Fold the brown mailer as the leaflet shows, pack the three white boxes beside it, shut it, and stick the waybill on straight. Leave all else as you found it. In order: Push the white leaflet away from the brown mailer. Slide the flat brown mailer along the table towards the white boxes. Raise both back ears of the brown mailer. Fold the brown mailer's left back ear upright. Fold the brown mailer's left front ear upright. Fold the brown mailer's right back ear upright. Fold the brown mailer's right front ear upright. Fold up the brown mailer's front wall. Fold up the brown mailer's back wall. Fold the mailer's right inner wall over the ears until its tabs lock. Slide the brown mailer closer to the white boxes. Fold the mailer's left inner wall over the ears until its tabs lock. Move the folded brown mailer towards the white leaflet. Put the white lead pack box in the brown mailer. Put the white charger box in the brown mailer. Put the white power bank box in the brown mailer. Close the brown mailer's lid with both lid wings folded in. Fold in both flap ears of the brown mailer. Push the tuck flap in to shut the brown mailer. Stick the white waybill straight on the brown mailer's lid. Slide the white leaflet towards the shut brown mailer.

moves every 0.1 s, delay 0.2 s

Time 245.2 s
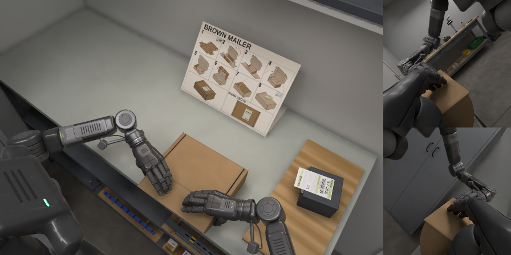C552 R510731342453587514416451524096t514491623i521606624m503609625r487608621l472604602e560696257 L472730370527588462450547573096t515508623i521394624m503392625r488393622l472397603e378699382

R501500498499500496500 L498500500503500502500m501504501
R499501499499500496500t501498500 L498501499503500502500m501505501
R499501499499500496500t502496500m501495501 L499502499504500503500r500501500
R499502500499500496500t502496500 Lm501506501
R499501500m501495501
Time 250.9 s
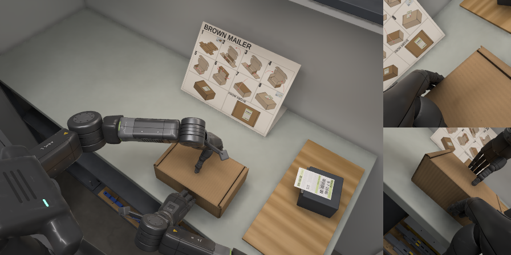C552 R489740349508599515545483588096t515488623i521606624m505606625r487609621l472604602e547704289 L516724388488598486437481425096t516510623i521390622m504392625r488393622l472397603e427680384

Lt500499500i500514504
Rr500507498 Lt499499501i500515505
Rm498505500r500506498 Lm500503501
Li501514504
Rm497505499 Li501516504
Rr500506498
Li500515504
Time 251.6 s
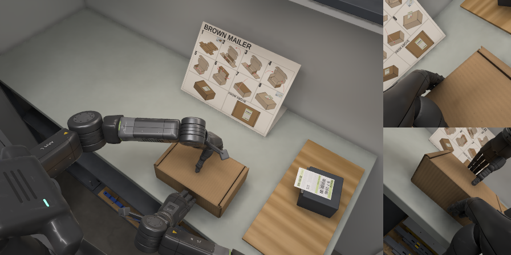C552 R489740349508598516545482587096t515488623i521606624m504606626r487608621l472604602e546704289 L516724388488598486437482425096t516510623i521391623m504393625r488393622l472397603e427680385

Rm498506498r500505498 Li500515504
Lt499498500
Rm498507498
R503501502499501500500
hold
Rm498508498r500504499
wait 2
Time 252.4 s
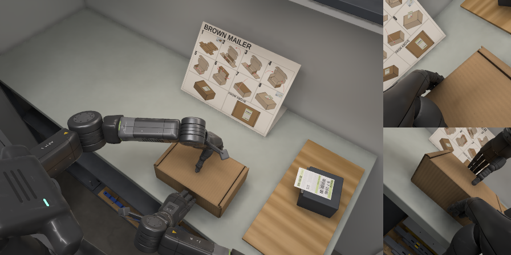C552 R489740349509598516545482587096t515488623i521606624m504605626r488608621l472604602e546704289 L516724389488598486437482425096t515510623i521393623m504394626r488393622l472397603e427680384

hold
Rm498509498r500503499 Lt499498501
hold
Lm501502500
Lt499498500
Rr500502499
Rm498509498
Lm500502500
Rm498510497r500502500 Lt500499500
Rr500501500
Lt500498500
hold
Lt500498501
hold
Rm498511497r500501500
Rr501500500
Lm499502501
Rr500499500 Lt499499500
hold
hold
Rm498512496 Lm500502500
Li501515504
Lt500499500
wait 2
Rm498513497
hold
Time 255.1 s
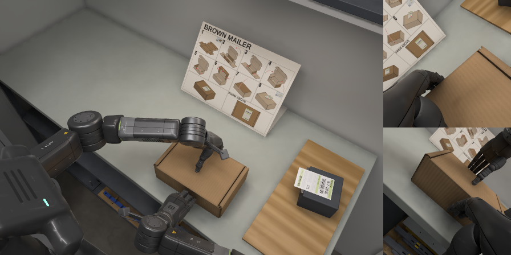C552 R489740349509598516545482587096t515488623i521606624m504606626r488607622l472604602e546704289 L516724389488598486437482425096t515509623i521393623m504394625r488393622l472397603e427680384

Lm501502500
R503500503 Lt500498500
Rm498512496 Lt500498501
Li500515504
hold
Lm500502501
Lt500499500
Lm499502501
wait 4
Lt499499500i500516504m500502500
hold
hold
hold
Lt500499500
hold
Li499515504
hold
Lm500501500
Rm498513496
Li500516504
hold
hold
Li501515504
hold
Lm501502500
hold
hold
hold
Rm498513495
hold
Lm500501501
Rm498514496
hold
Lm499501500
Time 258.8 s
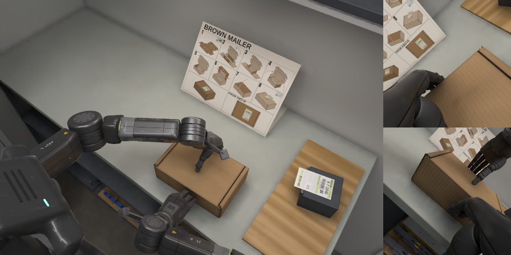C552 R489740349509598516545482587096t515488623i521606624m504606625r488607622l472604602e546704289 L516724389488598486437482425096t515509623i521393624m504393626r488393622l472397603e427680384

Rm498514496
hold
Rm498514496
Lm500502500
R503498501497499502500t500504501i500496501m500498500r500495500l500496502 L499500497t500487503i500510504m500501500r500505500l500504502
R502495498492496504500t500510501i500490501m500489500r500489500l501492504 L502497501t500488502i500507502
R504487493484491506500t500512501i500487501m500488500r500488500l501492504 L502491507t500490501i500507502l500505502
R508473488478484507500t499512500i500488500m500488500r500488500e524467499 L498484513501504499500r500503499l500505502
R516456486475476507500t499511500i500489500m500488500r500488500l500494503 L490477516502509498500t500496500i500501501m500499500r500503499l500505502
R526442487475469505500t500512500i500489500m500488500r500488500l500491503 L479473516502514497500t499496500r500504500l499506502
